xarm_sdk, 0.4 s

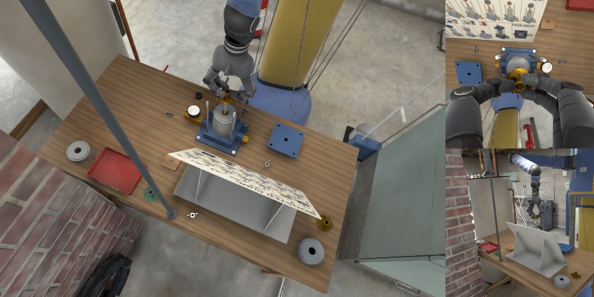R 716 -264 254, 4 -4 -100, -18 -98 3, 9, tips 0 -19 159, 15 11 160, -15 12 160. Base. Camera 1193 -204 900, -42 -4 -91, -23 97 6
arm.set_servo_cartesian([716.3, -264.4, 254.0, 178.3, -2.6, -10.2])
arm.set_gripper_position(48)
arm.move_thumb(0.0, -19.3, 158.8)
arm.move_index(15.2, 11.3, 160.1)
arm.move_middle(-15.2, 12.2, 160.2)
base.move(0.0, 0.0, 0.0)

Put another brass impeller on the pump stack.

arm.set_servo_cartesian([716.4, -263.6, 246.0, 178.4, -2.7, -10.2])
arm.set_gripper_position(0)
arm.move_thumb(0.0, -14.5, 157.0)
arm.move_index(15.2, 7.6, 158.1)
arm.move_middle(-15.2, 7.2, 157.2)
base.move(0.1, 0.0, 0.0)
